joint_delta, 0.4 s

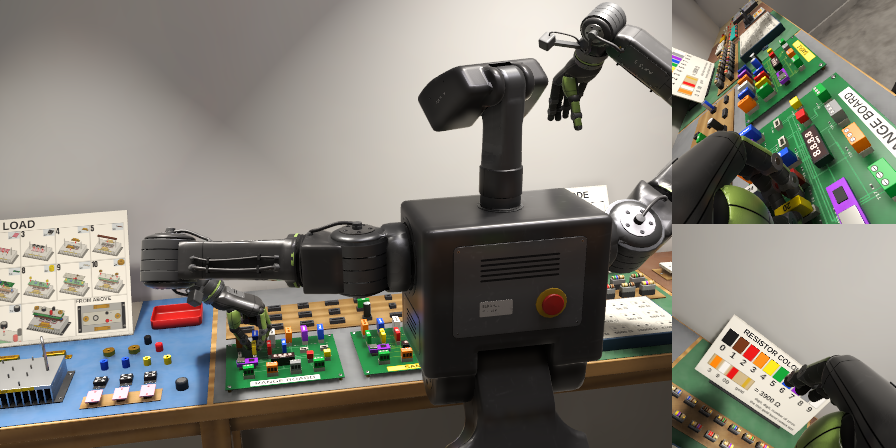R joints 132 57 -82 98 -85 102 -138, 423 -285 469, 0 0 -100, 100 0 0, 96, tips 15 -12 123, 21 106 124, 4 106 125, -13 107 122, -28 104 102. L joints 87 74 -112 78 143 -70 -105, 403 398 37, 1 -13 -99, -4 99 -13, 2, tips 15 -38 124, 26 -55 125, 6 -56 125, -10 -43 56, -22 -42 50. Torso joints 444. Base. Camera -997 371 753, 94 -11 -31, -13 -99 -5

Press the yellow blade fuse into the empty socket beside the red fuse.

R500498500498500500500500t500500500 L481493495490505508484498t505467483i494516492m499516491r500500500l501500500 B500500500
